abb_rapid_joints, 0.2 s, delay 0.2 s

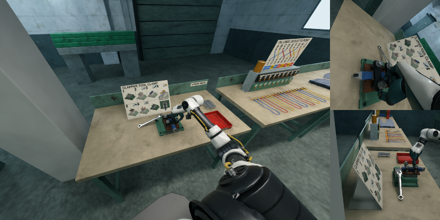R joints 16 43 94 58 -73 -39, 506 -433 994, 12 -15 -98, 78 62 0, 18, tips 16 24 124, 15 70 126, 7 43 69, -10 41 60, -22 40 54. Torso joints 456. Base. Camera 63 -51 1568, 65 -41 -65, -53 -85 0
MoveAbsJ [16.5,43.4,93.5,57.7,-72.9,-39.4], vmax, fine, tool0;
g_MoveTo 18.0;
Set_thumb [15.6,23.5,124.2];
Set_index [15.3,69.9,125.6];
Set_middle [6.7,43.1,69.2];
Set_ring [-10.3,41.1,59.7];
Set_little [-22.1,40.4,53.9];
Set_torso [456.1];
Set_base [0.0,0.0,0.0];

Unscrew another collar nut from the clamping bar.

MoveAbsJ [17.6,44.4,94.6,57.7,-74.8,-36.2], vmax, fine, tool0;
g_MoveTo 17.8;
Set_thumb [15.0,23.7,124.5];
Set_index [15.3,70.2,125.2];
Set_middle [6.5,43.2,73.8];
Set_ring [-10.3,40.1,64.8];
Set_little [-21.1,39.1,59.4];
